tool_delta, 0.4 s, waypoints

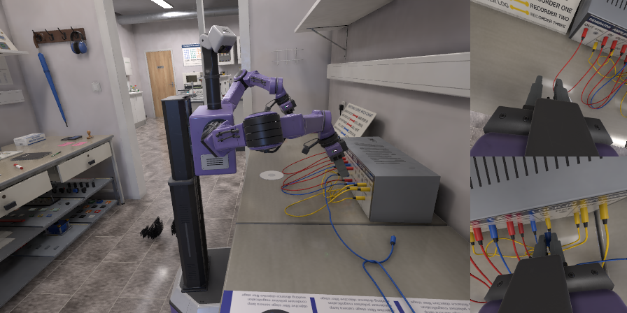R 373 369 880, 42 90 -6, -14 0 -99, 11. L 278 263 1272, 43 90 1, 2 1 -100, 26. Base. Camera 486, -2 31 95, 100 6 0

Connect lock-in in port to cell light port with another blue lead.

R508501508500500500489 L500500500 B500500500
